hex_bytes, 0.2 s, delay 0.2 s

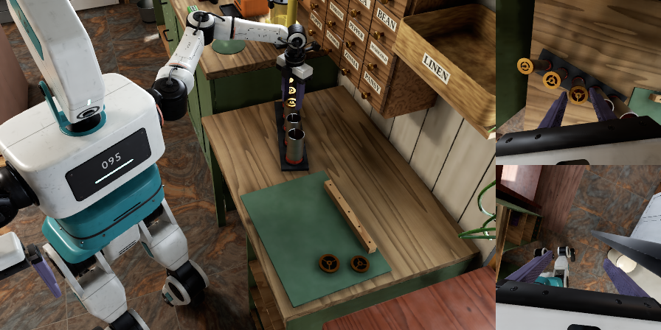R -427 732 354, 0 100 1, -84 0 -54, 128. L 138 981 1248, 0 100 0, 64 0 -77, 56. Base. Camera 1128, -1 72 69, 100 2 0

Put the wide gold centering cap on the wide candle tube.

8008008008008008000007FF80378E800800800797800800800
